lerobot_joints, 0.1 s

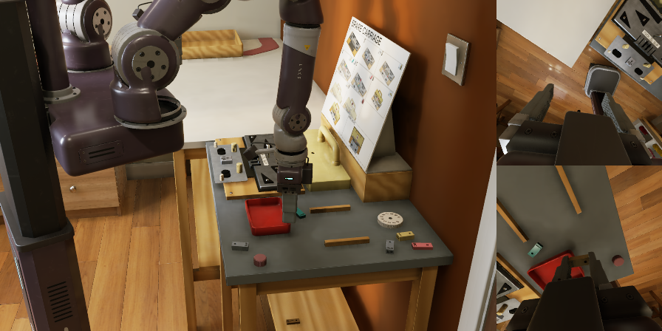R joints 12 43 32 111 2 -6 25, 334 -248 72, 0 -1 -100, -63 -78 0, 35. L joints 32 9 27 111 0 33 -32, 334 360 280, 0 0 -100, 0 -100 0, 94. Torso joints 822. Base. Camera -260 -1066 688, 46 77 -45, 85 -52 -1
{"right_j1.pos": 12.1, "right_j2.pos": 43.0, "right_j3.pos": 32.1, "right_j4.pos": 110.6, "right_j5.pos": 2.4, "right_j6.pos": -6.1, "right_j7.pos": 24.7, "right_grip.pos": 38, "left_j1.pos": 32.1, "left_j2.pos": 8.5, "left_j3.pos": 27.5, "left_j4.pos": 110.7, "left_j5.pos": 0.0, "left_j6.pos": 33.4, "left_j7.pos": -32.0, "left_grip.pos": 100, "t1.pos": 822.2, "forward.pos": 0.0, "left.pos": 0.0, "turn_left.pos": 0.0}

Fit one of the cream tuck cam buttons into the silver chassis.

{"right_j1.pos": 2.5, "right_j2.pos": 42.4, "right_j3.pos": 31.3, "right_j4.pos": 109.3, "right_j5.pos": 2.9, "right_j6.pos": -3.2, "right_j7.pos": 20.8, "right_grip.pos": 29, "left_j1.pos": 32.1, "left_j2.pos": 8.6, "left_j3.pos": 27.4, "left_j4.pos": 110.5, "left_j5.pos": 0.0, "left_j6.pos": 33.5, "left_j7.pos": -32.1, "left_grip.pos": 100, "t1.pos": 822.1, "forward.pos": 0.1, "left.pos": 0.0, "turn_left.pos": 0.0}
